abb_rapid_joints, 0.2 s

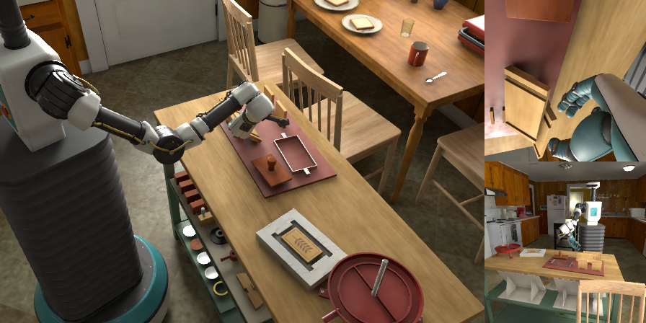R joints 40 19 71 55 -108 146, 582 -245 130, 49 79 -37, -56 -4 -83, 36, tips 15 21 125, 23 72 125, 7 72 125, -10 40 66, -22 39 60. Torso joints 382. Base. Camera -300 -1281 1244, 47 55 -69, 76 -64 1
MoveAbsJ [40.4,19.3,70.8,55.4,-107.6,145.5], vmax, fine, tool0;
g_MoveTo 36.4;
Set_thumb [15.0,20.9,124.5];
Set_index [23.4,72.3,125.3];
Set_middle [6.6,72.3,125.3];
Set_ring [-9.7,40.3,65.9];
Set_little [-21.6,39.3,59.8];
Set_torso [382.3];
Set_base [0.0,0.0,0.0];

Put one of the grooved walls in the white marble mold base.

MoveAbsJ [38.9,19.0,72.1,58.7,-106.8,156.1], vmax, fine, tool0;
Set_thumb [15.1,21.6,124.2];
Set_middle [5.8,72.4,125.4];
Set_little [-21.5,39.3,59.8];
Set_base [0.1,0.1,0.0];
